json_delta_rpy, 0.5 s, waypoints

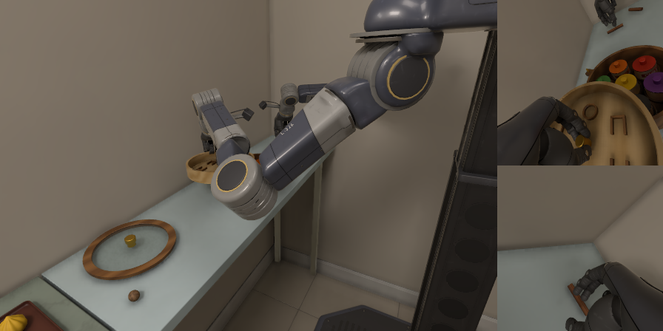R 546 -352 67, 0 1 -100, 60 -80 -1, 33, tips 15 23 124, 24 71 125, 6 70 125, -10 40 66, -21 39 59. L 539 93 117, 0 0 -100, -59 81 0, 9, tips 15 -34 124, 24 -56 125, 5 -59 125, -10 -41 57, -22 -41 51. Base. Camera 30 731 448, 50 -78 -39, -85 -52 -5

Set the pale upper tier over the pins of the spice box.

{"right": {"position": {"x": 6.9, "y": -49.4, "z": -20.1}, "rotation": {"roll": -0.1, "pitch": -0.3, "yaw": -10.6}, "thumb": {"thumb_x": 0.2, "thumb_y": 0.0, "thumb_z": 0.0}, "index": {"index_x": 0.0, "index_y": -0.2, "index_z": 0.0}, "middle": {"middle_x": 0.1, "middle_y": 0.8, "middle_z": 0.0}, "ring": {"ring_x": -0.1, "ring_y": 0.1, "ring_z": -0.5}, "little": {"little_x": 0.3, "little_y": 0.0, "little_z": -0.2}}, "left": {"position": {"x": -34.7, "y": -113.8, "z": 11.3}, "rotation": {"roll": 0.0, "pitch": 0.0, "yaw": 14.7}, "grip": 0.00, "thumb": {"thumb_x": 1.9, "thumb_y": -18.0, "thumb_z": -6.0}, "index": {"index_x": -2.0, "index_y": 8.6, "index_z": -3.2}, "middle": {"middle_x": 0.3, "middle_y": 10.2, "middle_z": -5.1}, "ring": {"ring_x": -0.5, "ring_y": -1.8, "ring_z": -0.9}, "little": {"little_x": 0.3, "little_y": -0.3, "little_z": -0.5}}}
